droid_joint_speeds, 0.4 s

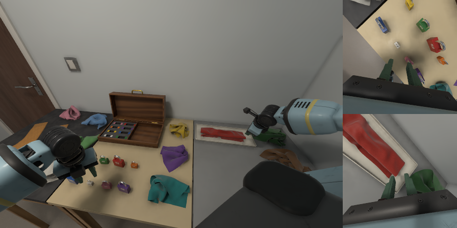R joints 43 99 -54 92 71 -39 -5, 387 -712 906, 36 -33 -87, 21 -88 42, 25. L joints 93 20 -79 84 70 -92 61, 547 88 928, 9 1 -100, 0 -100 -1, 36. Torso joints 465. Base. Head -31 34. Camera 151 -46 1401, 70 -43 -57, -52 -85 0

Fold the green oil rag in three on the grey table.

[0.01, -0.02, 0.00, -0.11, 0.12, -0.04, 0.22, 0.73, 0.00, 0.00, 0.00, 0.00, 0.00, 0.00, 0.00, 0.67, 0.000, 0.000, 0.000, 0.000, 0.00, 0.00]
